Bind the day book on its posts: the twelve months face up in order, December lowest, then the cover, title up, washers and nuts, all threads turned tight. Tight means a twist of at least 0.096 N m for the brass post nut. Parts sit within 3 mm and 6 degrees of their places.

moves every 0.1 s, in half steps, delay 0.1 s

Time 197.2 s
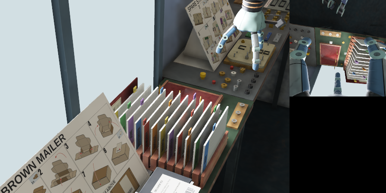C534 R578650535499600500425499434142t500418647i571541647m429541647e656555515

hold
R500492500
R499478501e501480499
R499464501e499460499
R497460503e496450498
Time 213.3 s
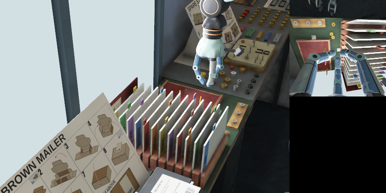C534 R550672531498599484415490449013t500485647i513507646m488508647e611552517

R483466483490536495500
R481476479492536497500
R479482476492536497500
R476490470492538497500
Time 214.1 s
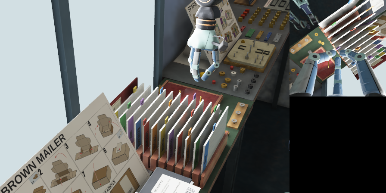C534 R541662520492596474400493504013t500485647i513507646m488508647e612551515

R473506463490536498500t500497500i502502500m497501500
R473518460492536497500
R472532456492534497500t500498500
R474542459493526498500
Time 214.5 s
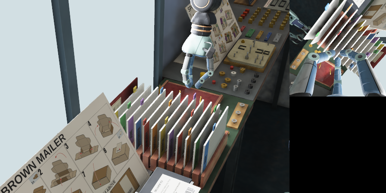C534 R534664512487595471405497531017t500483647i514508646m486508647e609552514

R481548466496516498500i501500500
R490540477497508500500
R495526486499504501500
R498512494
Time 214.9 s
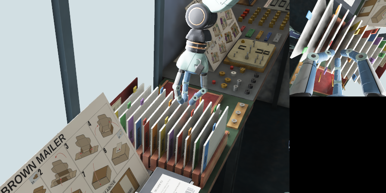C534 R530674504485594469410500544019t500483647i515509646m485509647e602556513

hold
hold
R500510500500502500500
R500522500
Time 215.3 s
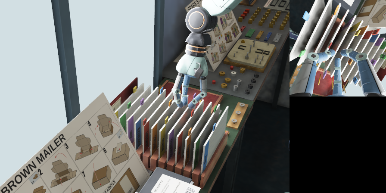C534 R530675503484594469411499545019t500483647i515509646m485509647e601556513

R499530499
R500532500t500505500i496498500m505497500
R500526500
R500520500t500505500i496498500m505497500
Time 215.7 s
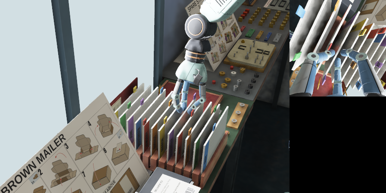C534 R529681503484594470411499546017t500483647i515508647m485508647e597558514

R500512500t500505500i496498500m506497499
R500506500t500501500i496497500m501499500
Ri496497500
R500502500i495497499
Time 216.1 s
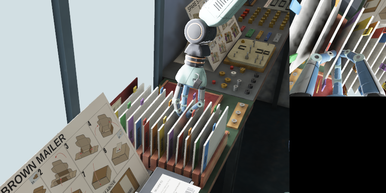C534 R529684503484594470411499546007t500488647i510506647m491506647e595560514

Rt500500499i495496499
Rt500506497i494496496m506496496
R500498500t500515492i484490488m518490488
R501486501t500524486i476485479m526485479
